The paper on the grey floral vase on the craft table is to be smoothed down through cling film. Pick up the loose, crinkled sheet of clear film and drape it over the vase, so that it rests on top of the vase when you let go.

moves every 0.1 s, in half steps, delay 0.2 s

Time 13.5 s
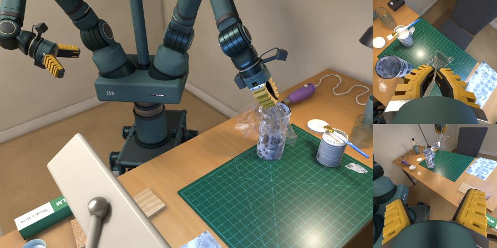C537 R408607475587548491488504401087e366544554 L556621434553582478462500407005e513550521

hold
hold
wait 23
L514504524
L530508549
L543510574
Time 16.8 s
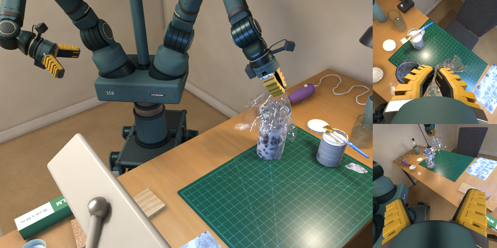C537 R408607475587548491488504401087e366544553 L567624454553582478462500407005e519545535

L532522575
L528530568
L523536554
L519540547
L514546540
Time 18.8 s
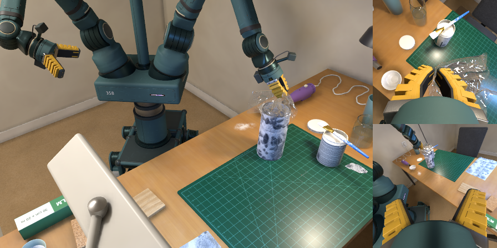C537 R408607475587548491488504401087e366544554 L581649488553582478462500407005e525544544

hold
hold
hold
hold
hold
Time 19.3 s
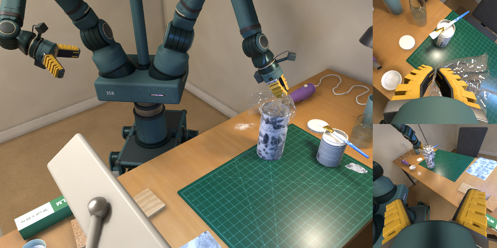C537 R408607475587548491488504401087e366544554 L581649488553582478462500407005e525544544

hold
hold
hold
hold
hold
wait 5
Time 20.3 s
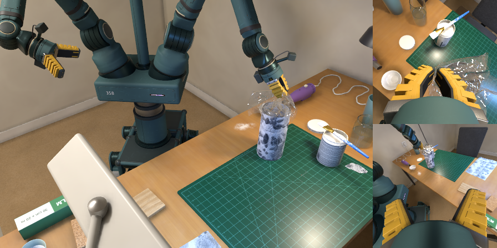C537 R408607475587548491488504401087e366544554 L581649488553582478462500407005e525544544

hold
hold
hold
hold
hold
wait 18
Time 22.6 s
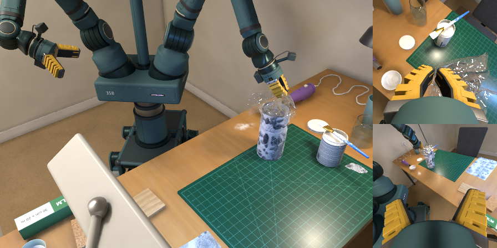C537 R408607475587548491488504401087e366544554 L581649488553582478462500407005e525544544

hold
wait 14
L502500501500500500519
L504500505500500500540
L507500513500500500540
L507500520500500500540
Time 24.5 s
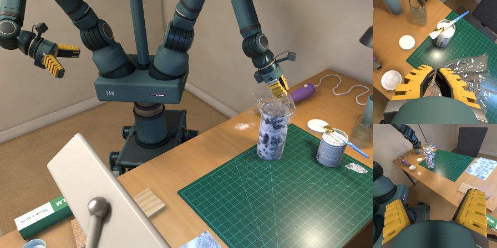C537 R408607475587548491488504401087e366544554 L581649488553582478462500407005e525544544

L510500524500500500540
L510500524500500500540
L510500524500500500540
L509498521500500500536
L507496520
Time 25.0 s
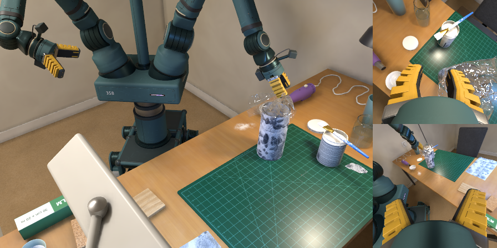C537 R408607475587548491488504401087e366544554 L583649492553582478462500407046e526544547

L508488518
L507458513
L503428504
L497412501
L498410499e505500585
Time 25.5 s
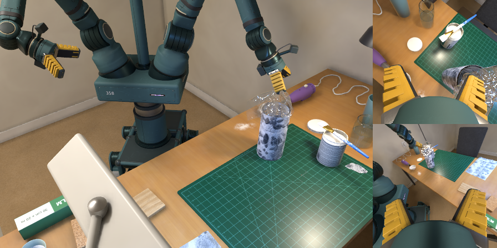C537 R408607474587548492488504401087e366544553 L586645498553582478462500407087e526542555

L501428498
L501450498
L502474501
hold
hold
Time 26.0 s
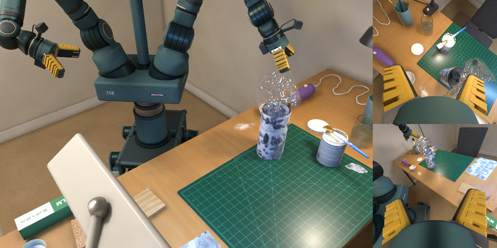C537 R408607475587548491488504401087e366544553 L585626498553582478462499407087e527542574

hold
hold
hold
hold
hold
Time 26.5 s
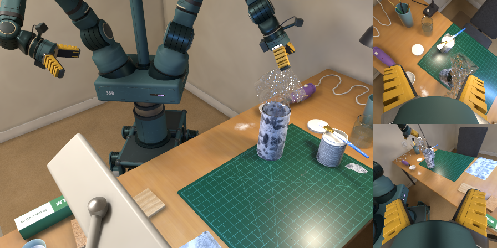C537 R408607475587548491488504401087e366544553 L585624498553582478462500407087e527542575

hold
hold
hold
hold
hold
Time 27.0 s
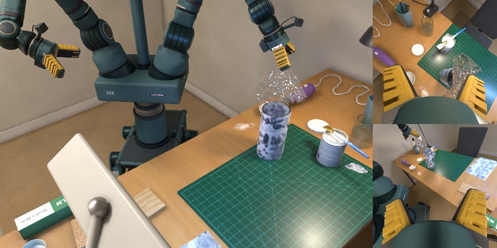C537 R408607475587548491488504401087e366544553 L585624498553582478462500407087e527542575

hold
hold
hold
hold
hold
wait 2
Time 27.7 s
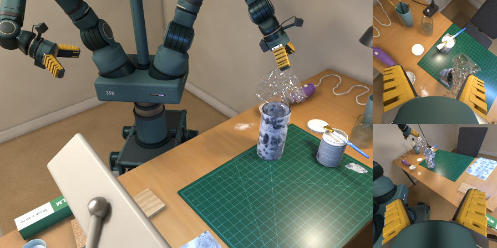C537 R408607475587548491488504401087e366544553 L585624498553582478462500407087e527542575

hold
hold
hold
hold
hold
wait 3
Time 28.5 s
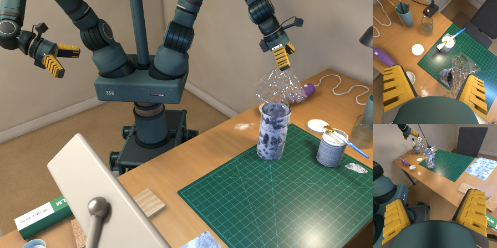C537 R408607475587548491488504401087e366544553 L585624498553582478462500407087e527542575

hold
hold
hold
hold
hold
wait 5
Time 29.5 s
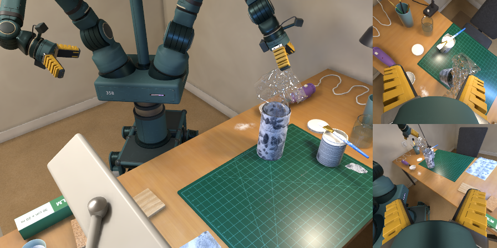C537 R408607475587548491488504401087e366544553 L585624498553582478462500407087e527542575

hold
hold
hold
hold
hold
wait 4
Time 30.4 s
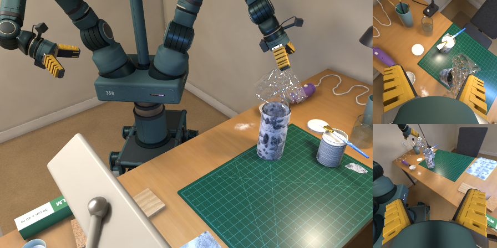C537 R408607475587548491488504401087e366544553 L585624498553582478462500407087e527542575

hold
hold
hold
hold
hold
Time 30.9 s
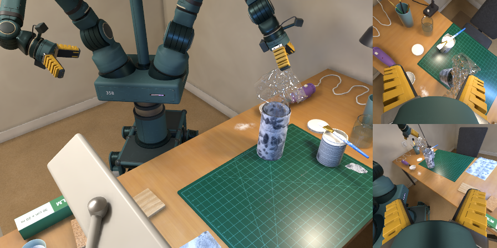C537 R408607475587548491488504401087e366544553 L585624498553582478462500407087e527542575

hold
hold
hold
hold
hold
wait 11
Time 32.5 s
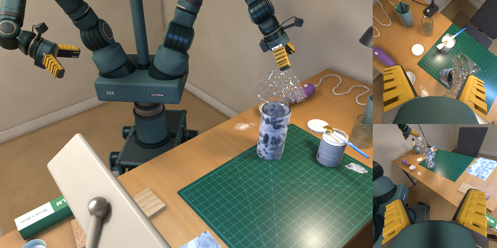C537 R408607475587548491488504401087e366544553 L585624498553582478462500407087e527542575

hold
hold
hold
hold
hold
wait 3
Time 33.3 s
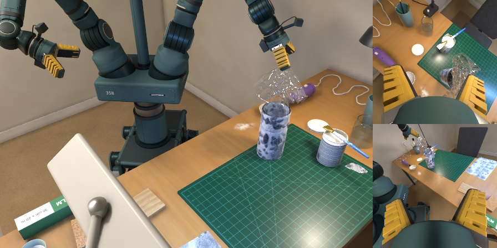C537 R408607475587548491488504401087e366544553 L585624498553582478462500407087e527542575

hold
hold
hold
hold
hold
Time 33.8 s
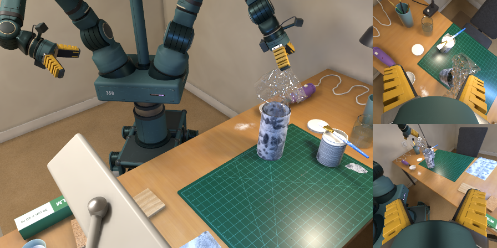C537 R408607475587548491488504401087e366544553 L585624498553582478462500407087e527542575

hold
hold
hold
hold
hold
hold
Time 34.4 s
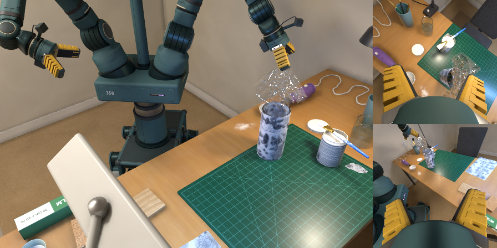C537 R408607475587548491488504401087e366544553 L585624498553582478462500407087e527542575

hold
hold
hold
hold
hold
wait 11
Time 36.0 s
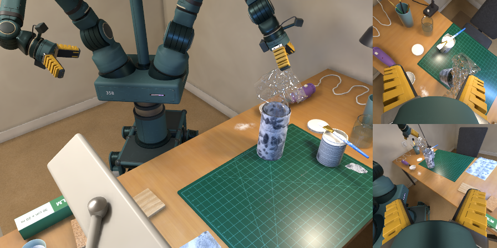C537 R408607475587548491488504401087e366544553 L585624498553582478462500407087e527542575

hold
hold
hold
hold
hold
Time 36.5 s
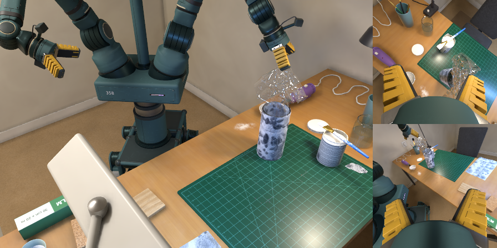C537 R408607475587548491488504401087e366544553 L585624498553582478462500407087e527542575

hold
hold
hold
hold
hold
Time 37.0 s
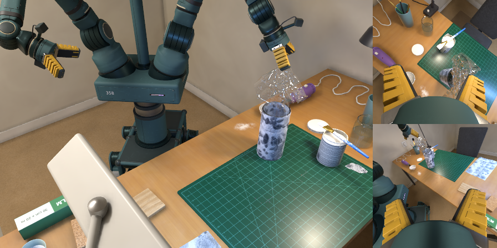C537 R408607475587548491488504401087e366544553 L585624498553582478462500407087e527542575

hold
hold
hold
hold
hold
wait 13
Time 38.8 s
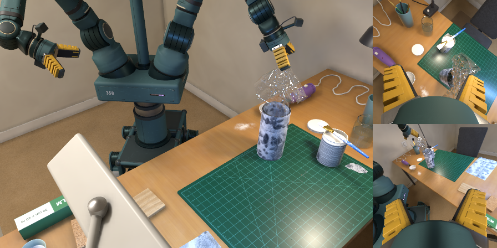C537 R408607475587548491488504401087e366544553 L585624498553582478462500407087e527542575

hold
hold
hold
hold
hold
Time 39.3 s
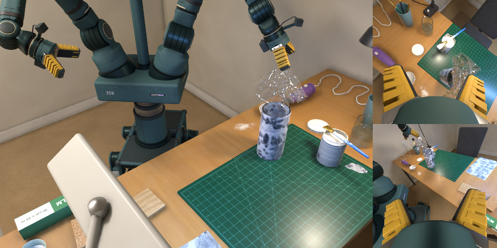C537 R408607475587548491488504401087e366544553 L585624498553582478462500407087e527542575

hold
hold
hold
hold
hold
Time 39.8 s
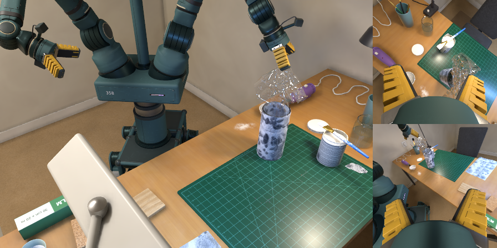C537 R408607475587548491488504401087e366544553 L585624498553582478462500407087e527542575

hold
hold
hold
hold
hold
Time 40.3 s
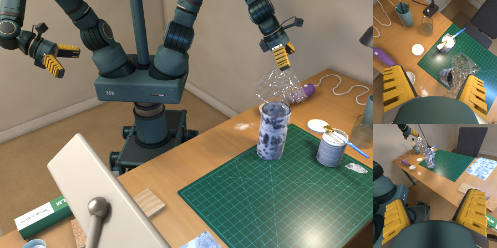C537 R408607475587548491488504401087e366544553 L585624498553582478462500407087e527542575

hold
hold
hold
hold
hold
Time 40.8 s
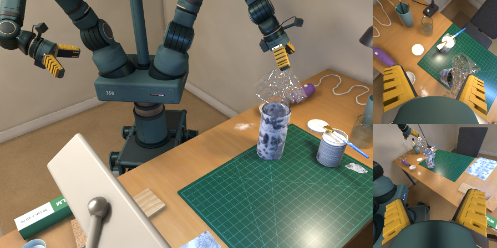C537 R408607475587548491488504401087e366544553 L585624498553582478462500407087e527542575

hold
hold
hold
hold
hold
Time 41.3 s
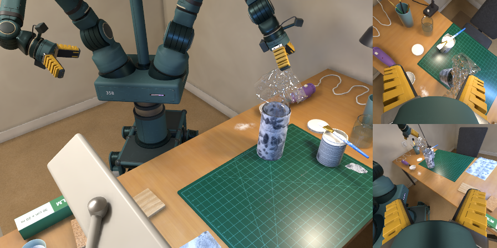C537 R408607475587548491488504401087e366544553 L585624498553582478462500407087e527542575

hold
hold
hold
hold
hold
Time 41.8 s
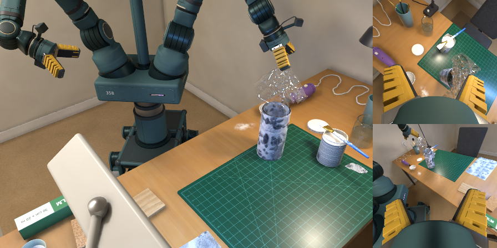C537 R408607475587548491488504401087e366544553 L585624498553582478462500407087e527542575

hold
hold
hold
hold
hold
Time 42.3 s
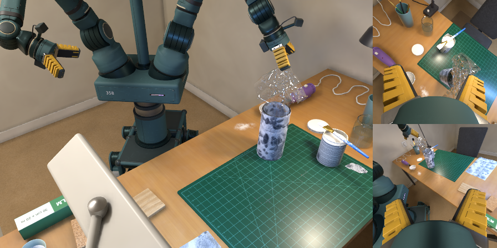C537 R408607475587548491488504401087e366544553 L585624498553582478462500407087e527542575

hold
hold
hold
hold
hold
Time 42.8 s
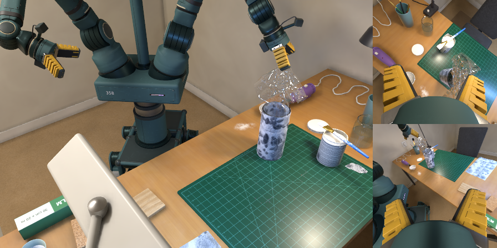C537 R408607475587548491488504401087e366544553 L585624498553582478462500407087e527542575

hold
hold
hold
hold
hold
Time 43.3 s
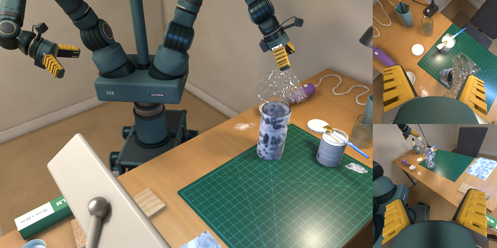C537 R408607475587548491488504401087e366544553 L585624498553582478462500407087e527542575

hold
hold
hold
hold
hold
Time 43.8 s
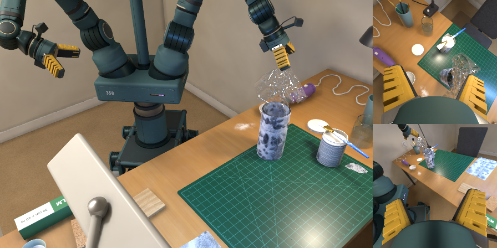C537 R408607475587548491488504401087e366544553 L585624498553582478462500407087e527542575

hold
hold
hold
hold
hold
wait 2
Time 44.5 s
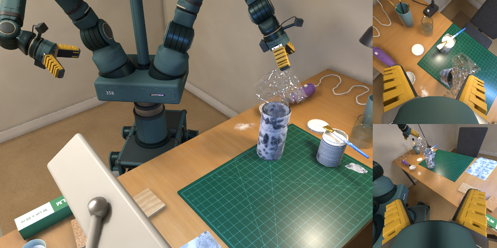C537 R408607475587548491488504401087e366544553 L585624498553582478462500407087e527542575

hold
hold
hold
hold
hold
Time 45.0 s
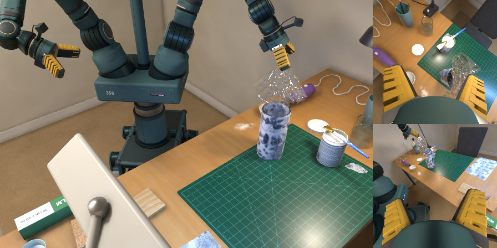C537 R408607475587548491488504401087e366544553 L585624498553582478462500407087e527542575

hold
hold
hold
hold
hold
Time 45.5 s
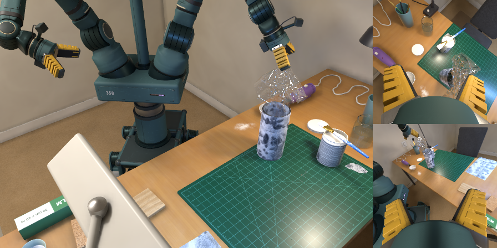C537 R408607475587548491488504401087e366544553 L585624498553582478462500407087e527542575

hold
hold
hold
hold
hold
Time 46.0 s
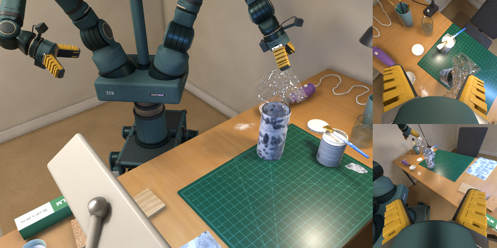C537 R408607475587548491488504401087e366544553 L585624498553582478462500407087e527542575

hold
hold
hold
hold
hold
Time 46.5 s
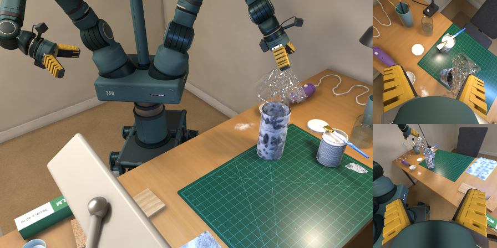C537 R408607475587548491488504401087e366544553 L585624498553582478462500407087e527542575

hold
hold
hold
hold
hold
hold
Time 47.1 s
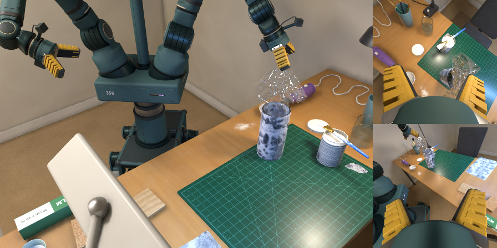C537 R408607475587548491488504401087e366544553 L585624498553582478462500407087e527542575

hold
hold
hold
hold
hold
